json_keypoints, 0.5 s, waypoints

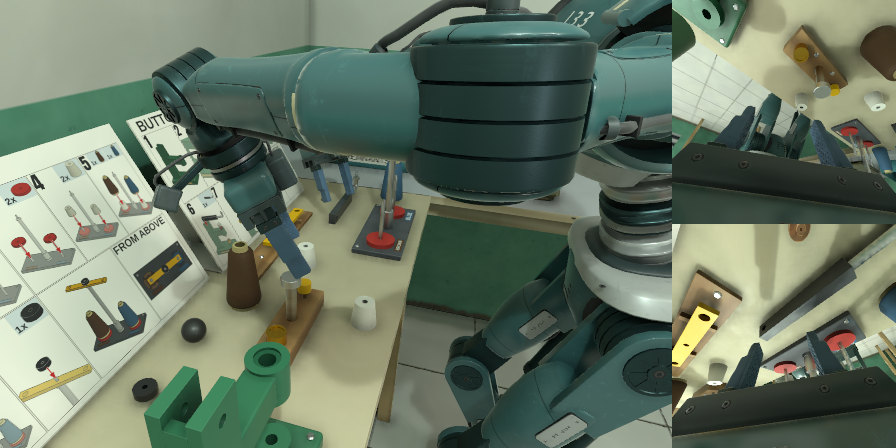R 489 -152 61, -39 23 -89, -52 -85 1, 60. L 411 307 181, -39 -22 -89, 50 -87 0, 76. Base. Camera 236 730 445, 25 -86 -45, -96 -29 3
{"right": {"points": [535.6, -179.7, 167.5, 509.8, -117.6, 60.4, 467.6, -186.1, 61.0]}, "left": {"points": [458.1, 333.5, 288.5, 435.1, 265.3, 181.3, 387.5, 348.0, 181.3]}, "base": [0.0, 0.0, 0.000]}

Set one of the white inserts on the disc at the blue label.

{"right": {"points": [517.9, 1.1, 181.4, 523.2, 67.4, 74.3, 456.9, 27.6, 74.3]}, "left": {"points": [458.5, 333.5, 288.6, 435.4, 265.2, 181.5, 387.8, 348.0, 181.5]}}
